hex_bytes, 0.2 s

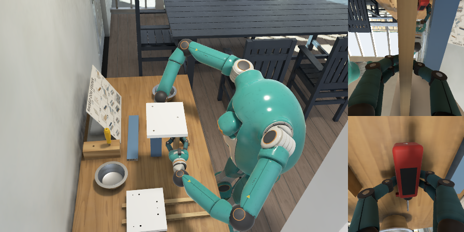R -57 1256 1279, -10 98 17, -99 -8 -11, 35, tips 0 -23 143, 12 29 147, -12 29 147. L 50 1051 968, -7 2 100, -100 -3 -7, 11, tips 0 14 145, 12 -14 146, -12 -13 146. Base. Camera 1283, 2 68 73, 100 -4 0

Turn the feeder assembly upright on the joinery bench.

7FF7F3816800800800D7D80072E8868008C88608008CE85B800800800800800800FF1800800800800800800800800800800800800
